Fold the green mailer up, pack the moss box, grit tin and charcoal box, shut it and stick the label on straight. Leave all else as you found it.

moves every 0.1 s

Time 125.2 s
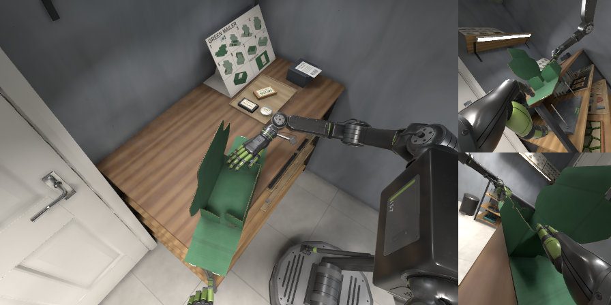C554 R523724394472589464429455445028t552605574i527643597m504653602r482646597l460622587e623690410 L488726279506570572495572431045t515494624i516411626m506456574r490460567l479461559e552695225

Rt499497504l502501497 L502532504507500500500t500494500i500511500
Rt498498504r498491509l502502497 L503528507505500499500t500495500i500503500
Rt500497504l501502495 L504519513503500499500t500497500i500504500
Rt499498504r499492508l501503494 L505511518t500493499i500507499m500500499r500500499
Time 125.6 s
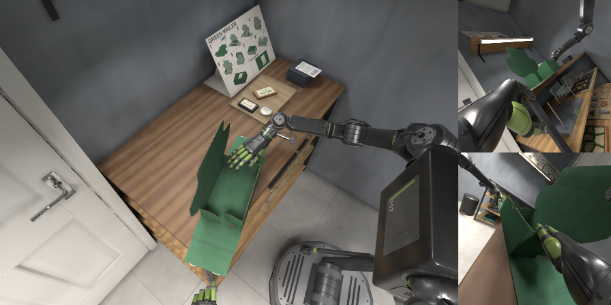C554 R523724394472589464429455446028t551605574i527643597m504653602r482645598l461623585e623690410 L490736284506564577495577436034t515487624i516419626m506456574r490460567l479461559e549696232

Rl500503494 L506504521t499500500i500501500m501500500
Rt501497504l500504493 L507500521t499500500i499500500
Rt499497504r498492508l501503496 L505493519499501500500t500501500
Rl501502498 L502485515500502500500
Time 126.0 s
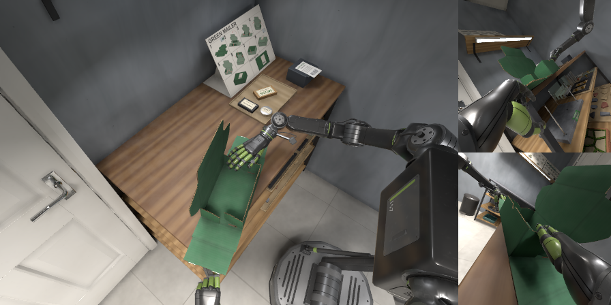C554 R523724394472589464429456446028t551605574i527643597m504653602r482645597l460624581e623690410 L492734291507565576495576436032t515485624i515421626m507456574r490460566l479461559e553700234

Rt498498505 L500477512500503500500m499500500
Rl501501500 L498472510500504500500
Rt498499504 L496470510500505500500i500499500
Rt498498504r498492509l501501500 L496470512500506500500
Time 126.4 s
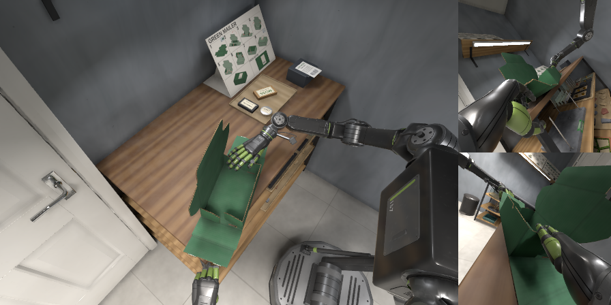C554 R523724394472589464429456446028t552605574i527643597m504653602r482645597l460624582e623690410 L492722296511565575490576436031t515485624i515421626m506456574r490460566l479461559e552699234

Rt499497504l501501501 L497472514500507500500
Rl502500501 L497473517500507500500
Rt498498504l502500500 L498475520500507499500
Rt497499505 L500477522500507499500
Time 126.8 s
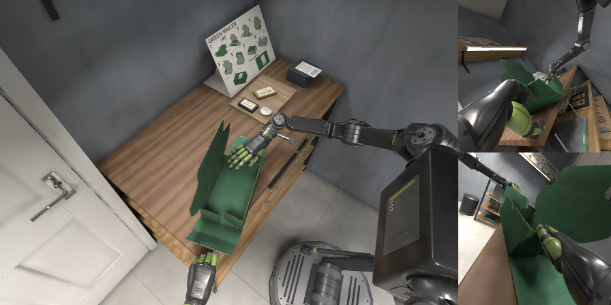C554 R523724394472589464429455446028t550605574i527643597m504653602r483646596l460624583e623690410 L491711303520565574484576438031t515485624i515421626m506456574r490460566l479461559e546696238

Rl501500500 L501479524500506500500i500498499
Rt498498504 L501482527500505500500
L502485529500504500500e492495512
Rl502500501 L503488530i500498500
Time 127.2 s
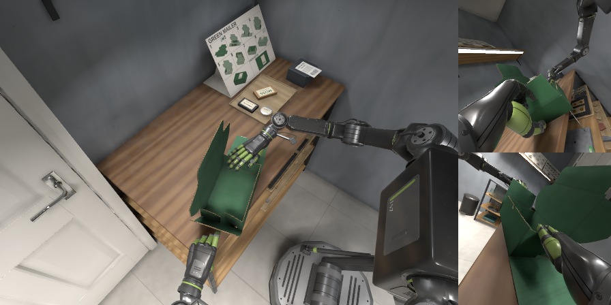C554 R523724394472589464429455446028t549606574i527643597m504653602r482646597l460624583e623690410 L493703314525565572479576439032t515485624i515421625m506456574r490460566l479461559e542693243

Rt501496505 L504490530
Rt501497505l501499502 L504493530i500498501
Rl501499501 L503496521500500500500
Rt500497505r498491509
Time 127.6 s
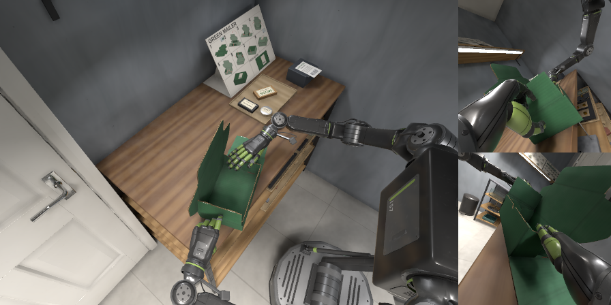C554 R523724394472589464429455446028t551605574i527643597m504653602r482646597l460624584e623690410 L494701324525565572479576439032t515485624i515421625m506456574r490460566l479461559e541693249

Rt501496505
Rt502496505r498490509 L499500501
Rt501497504
Rt500497504l501499502
Rr498491509 L501500506
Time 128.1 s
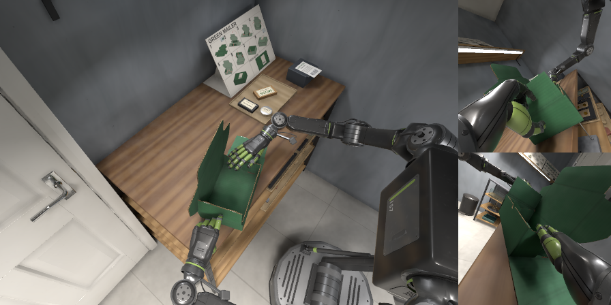C554 R522724394472589464429455446028t550605575i527643597m504653602r483643599l460624584e623690410 L494700324525565572479576439032t515485624i515421625m506456574r490460566l479461559e541694249

L504499513
Rt501498504l501496503 L505499516i499499500
Rt500498504r497492508l501496504 L505501517i499498500
Rl501498502 L506504517i499496500
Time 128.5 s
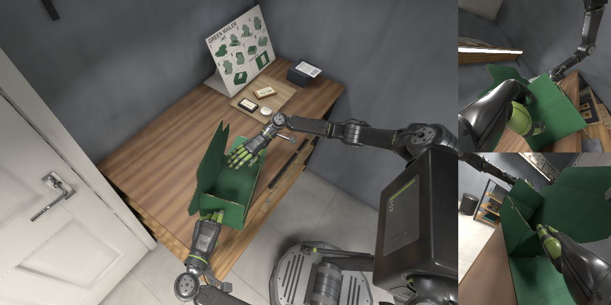C554 R522724394471589464429455446028t551605575i527643597m504653602r483643599l460621587e623690410 L496700330525564572479577439031t515485624i515423625m506456574r490460566l479461559e542694252

Rt500498504l502500499 L506506516i499496500
Rt501497504r498493508l502501498 L505508515498500501500
Rt501497504l502501499 L504511514495500502500i499495500
Rr498493508 L504512512490500503500i500496500
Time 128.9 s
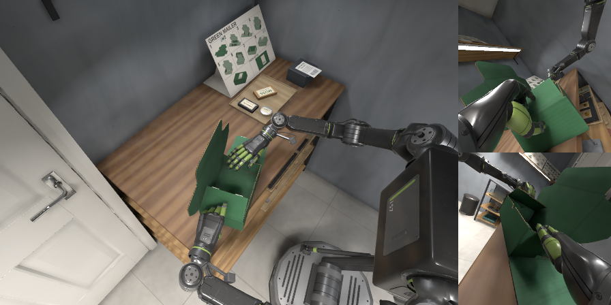C554 R522724394472589464429455446028t551605574i527643597m504653602r482646596l460621586e623690410 L498703335524567571478575437032t515485624i514420625m506456574r490460566l479461559e543695254

Rr498492508 L503511510486500504500i500499500
Rr498493508l502500500 L502508507484500506500t500495500i501506500m500500499
Rr498492509 L501507506483500506500t501490499i502512499m500500497r500499498l500499498
Rr498491509 L501506505482500506500t500493500i501509500
